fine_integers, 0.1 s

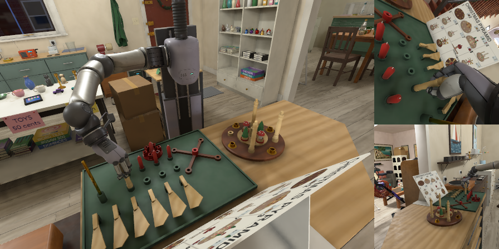R 602 -331 95, 0 0 -100, 74 68 0, 14, tips 12 24 105, 18 50 106, 3 52 105, -11 46 102. Base. Camera 1015 -211 485, -82 17 -54, 25 97 -7
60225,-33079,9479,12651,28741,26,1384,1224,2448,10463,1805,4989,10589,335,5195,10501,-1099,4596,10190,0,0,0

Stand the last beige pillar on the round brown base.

60244,-33059,9534,12650,28743,25,1212,1232,2345,10464,1800,4919,10574,335,4745,10500,-1096,4265,10249,1,16,-1
